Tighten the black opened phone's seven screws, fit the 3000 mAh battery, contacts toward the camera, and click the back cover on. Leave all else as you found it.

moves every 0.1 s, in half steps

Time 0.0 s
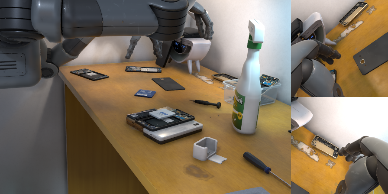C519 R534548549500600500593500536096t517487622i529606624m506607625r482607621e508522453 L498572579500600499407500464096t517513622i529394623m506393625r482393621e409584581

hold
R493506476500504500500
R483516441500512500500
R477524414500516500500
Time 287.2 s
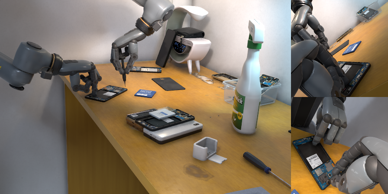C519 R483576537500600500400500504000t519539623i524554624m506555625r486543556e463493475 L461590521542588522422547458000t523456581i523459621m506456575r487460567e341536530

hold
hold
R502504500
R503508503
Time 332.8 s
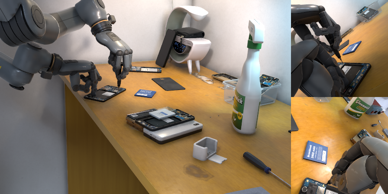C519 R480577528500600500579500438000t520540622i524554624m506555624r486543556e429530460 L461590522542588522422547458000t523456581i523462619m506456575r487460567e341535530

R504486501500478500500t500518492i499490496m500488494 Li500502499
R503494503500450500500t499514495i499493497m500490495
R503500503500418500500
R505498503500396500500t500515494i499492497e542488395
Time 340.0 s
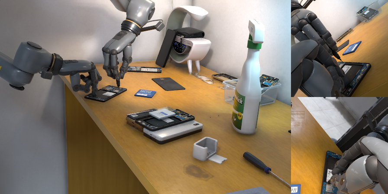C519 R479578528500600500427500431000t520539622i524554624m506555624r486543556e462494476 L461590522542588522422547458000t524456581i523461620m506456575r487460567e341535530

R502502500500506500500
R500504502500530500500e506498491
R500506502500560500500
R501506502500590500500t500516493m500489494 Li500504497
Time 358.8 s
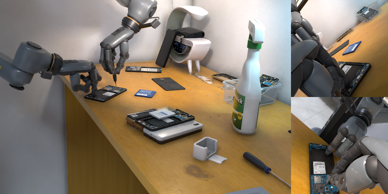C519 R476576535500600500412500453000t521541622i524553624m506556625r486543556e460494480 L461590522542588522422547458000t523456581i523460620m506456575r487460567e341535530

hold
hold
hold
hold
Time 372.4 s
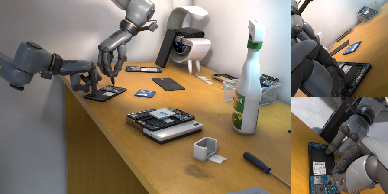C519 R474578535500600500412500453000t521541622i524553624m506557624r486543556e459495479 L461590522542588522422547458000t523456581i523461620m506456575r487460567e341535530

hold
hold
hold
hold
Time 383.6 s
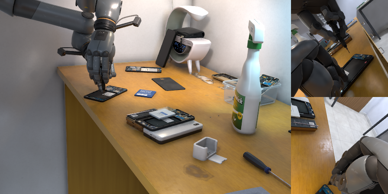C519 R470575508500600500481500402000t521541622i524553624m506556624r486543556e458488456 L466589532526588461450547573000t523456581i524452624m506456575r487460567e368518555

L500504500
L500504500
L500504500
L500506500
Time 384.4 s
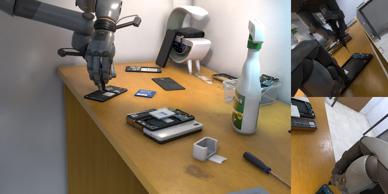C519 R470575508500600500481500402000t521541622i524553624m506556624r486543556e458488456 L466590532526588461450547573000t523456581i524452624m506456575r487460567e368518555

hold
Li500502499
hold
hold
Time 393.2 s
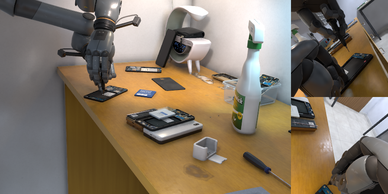C519 R470575508500600500481500402000t520541622i524554624m506557624r486543556e458488456 L466590532526588460451548573000t524456581i524452624m506456575r487460567e369518554

hold
hold
hold
hold
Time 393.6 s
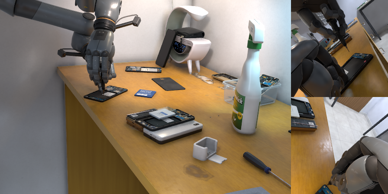C519 R470575508500600500481500402000t520541622i524554624m506557624r486543556e458488456 L466590532526588460451548573000t524456581i524452624m506456575r487460567e369518554

hold
hold
R500510500
R496518499
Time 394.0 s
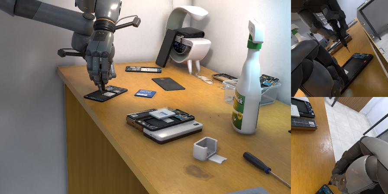C519 R470576508500600500481500402000t520541622i524554624m506557624r486543556e458489456 L466590532526588460451548573000t524456581i524452624m506456575r487460567e369518554

R497516497
R499510498
R500508500
R500508500 Li500506497
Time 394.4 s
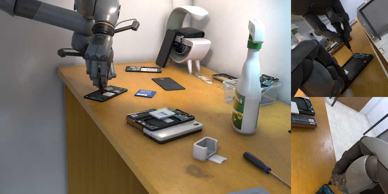C519 R469578507500600500481500402000t520541622i524554624m506557624r486543556e457490456 L466590532526588460451548573000t524456581i524452624m506456575r487460567e369518554

R500506500
Li499508496
hold
Li500504498
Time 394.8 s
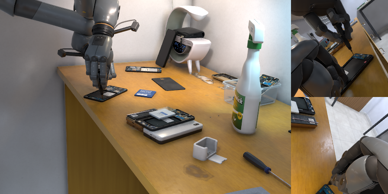C519 R469578507500600500481500402000t520541622i524554624m506557624r486543556e457490456 L466590532526588460451548573000t524456581i523453623m506456575r487460567e369518554

Li499509496
Li500505498
Li499511495
R504504501 Li499509496
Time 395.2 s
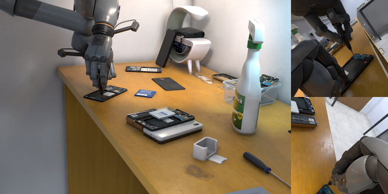C519 R469578507500600500481500402000t520541622i524554624m506557624r486543556e457490456 L466590532526588460451548573000t524456581i523454623m506456575r487460567e369518554

Li499510496
L498514501i499511495
Rt498517493i500496499m500483491 Li499512494
Rt498516493i500497499m500484491
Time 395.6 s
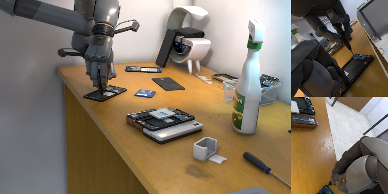C519 R469578507500600500481500402000t521541622i524553624m506557624r486543556e457490456 L466590532526588460451548573000t523456581i523456622m506456575r487460567e369518554

Rt498518492i500495499m500483491
Rt499520491i500494498m500482490 L497514503i499511494
Rt497514494i500498499m500485492
Rt498517493i500497499m500484492
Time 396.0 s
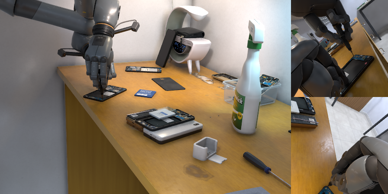C519 R469578507500600500481500402000t521541622i524553624m506557624r486543556e457490456 L466590531526588460451548573000t523456581i523458622m506456575r487460567e369518554

Rt498519491i500495498m500482490
Rt498514494i500497499m500485492 L497514503
Rt498517493i500496499m500484491
Rt497514494i500498499m500485492
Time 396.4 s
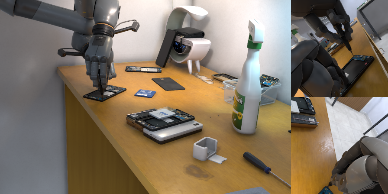C519 R469578507500600500481500402000t521541622i524553624m506557624r486543556e457490456 L466590532526588460451548573000t523456581i523459621m506456575r487460567e369518554

Rt498517493i500496499m500483491
Rt498519491i500495498m500482490 Li499508496
Rt498514494i500497499m500485492
Rt498517492i500496498m500484491
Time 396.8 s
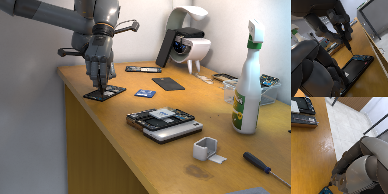C519 R469578507500600500481500402000t521541622i524553624m506557624r486543556e457490456 L466590532526588460451547573000t523457581i523458622m506456575r487460567e369518554

Rt498516493i500497498 L498512501i499507496
Rt497514494i500498499m500485492 Li500506496
hold
R502500500t498517493i500496499m500483491 Li499506497
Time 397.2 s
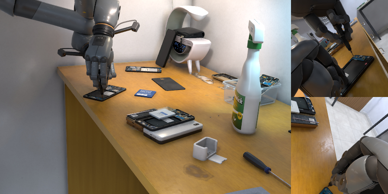C519 R469579507500600500481500402000t521541622i524554624m506557624r486543556e457490456 L466590532526588460451547573000t523456581i523459621m506456575r487460567e369518554

R502496500t498515494i500497499m500484492
R501494502t497514494m500485492 Li499507497
hold
R500500502 Li499506497
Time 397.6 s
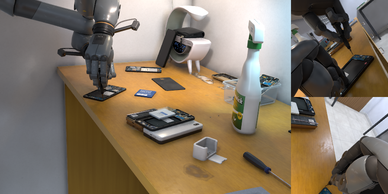C519 R469578507500600500481500402000t520541622i524553624m506557625r486543556e458490456 L466590532526588461451547573000t523457581i523458622m506456575r487460567e369518555

R500504502 Li500505497
R500506502
R500506500
R502506500
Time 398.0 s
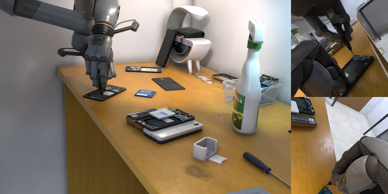C519 R469578507500600500481500402000t520541622i524553624m506557625r486543556e457490456 L466590532526588461451547573000t523456581i523459621m506456575r487460567e369518554

R502504500
hold
hold
hold
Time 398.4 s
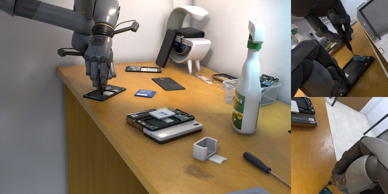C519 R469579507500600500481500402000t520541622i524553624m506557625r486543556e457491456 L466590532526588461451547573000t523456581i523460621m506456575r487460567e369518554

hold
hold
hold
Li500505498
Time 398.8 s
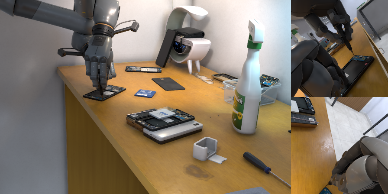C519 R469579507500600500481500402000t520541622i524553624m506557625r486543556e457491456 L466590532526588461451547573000t523456581i523460621m506456575r487460567e369518554

hold
hold
Li500504498
Li500504498
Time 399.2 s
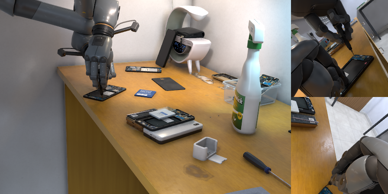C519 R469579507500600500481500402000t520541622i524553624m506557625r486543556e457491456 L466590532526588461451547573000t523457581i523458622m506456575r487460567e369518555

Li500503498
hold
hold
hold
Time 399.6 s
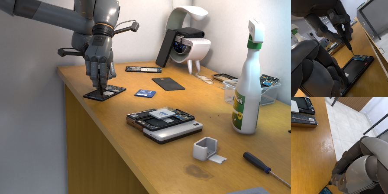C519 R469579507500600500481500402000t520541622i524553624m506557625r486543556e457490456 L466590532526588461451547573000t523456581i523459621m506456575r487460567e369518555

Li500504498
hold
hold
R502492500
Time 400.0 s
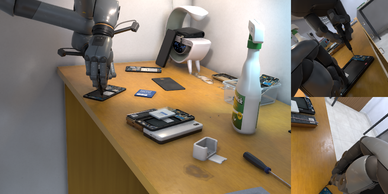C519 R469579507500600500481500402000t520541622i524553624m506557625r486543556e457490456 L466590532526588461451547573000t523456581i523459621m506456575r487460567e369518555

R501484502 Li500504498
R500486508
R499496512 Li500504498
R500506510 Li500504498
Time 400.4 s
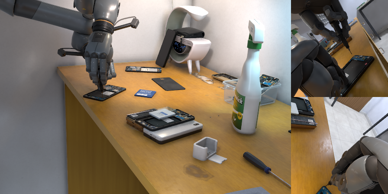C519 R468576509500600500481500402000t520541622i524553624m506557625r486543556e457490457 L466590532526588461451547573000t523456581i523459621m506456575r487460567e369518555

R501510504
R502510500 Li500505498
R502510500
R502508500
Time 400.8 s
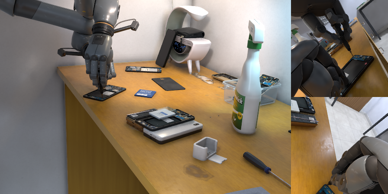C519 R468578509500600500481500402000t520541622i524553624m506557625r486543556e457491458 L466590532526588461451547573000t523457581i523459621m506456575r487460567e369518555

R500506500 Li500504498
Li500504498
Rt498515493m500483490 Li500503498
Rt498518492i500496498
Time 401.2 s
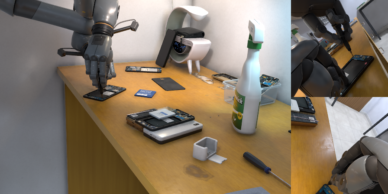C519 R468578509500600500481500402000t521541622i524553624m506557624r486543556e457491458 L466590532526588461451547573000t523456581i523459621m506456575r487460567e369518555

Rt499520491i500494498m500481489 Li500503498
Rt499521490
Li500503499
Li500504498
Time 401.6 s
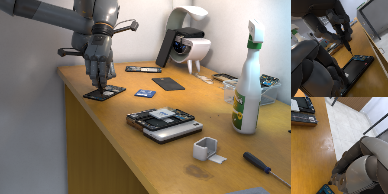C519 R468578509500600500481500402000t521541621i524553624m506556624r486543556e457491458 L466590532526588461451547573000t523456581i523459621m506456575r487460567e369518554

Rt498517492i500495498m500483490
Rt498520491i500494498m500482490
Rt498521490m500481489
hold
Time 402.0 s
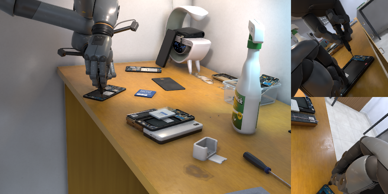C519 R468578509500600500481500402000t521541621i524553624m506557624r486543556e457491458 L466590532526588461451547573000t523456581i523459621m506456575r487460567e369518554

Li500504498
Rt498518492i500495498m500482490
Rt498521490i500493497m500481489
R502500500 Li500504498
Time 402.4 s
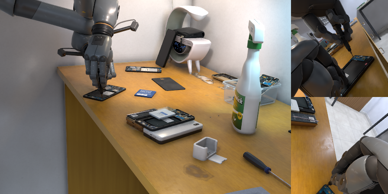C519 R468578509500600500481500402000t521541622i524553624m506556624r486543556e457491458 L466590532526588461451547573000t523456581i523460620m506456575r487460567e369518554

R502496500t498519492i500495498m500482490
R502494500t497513494i500498499m500485491
R501496502 Li500504498
R501500502m500484491
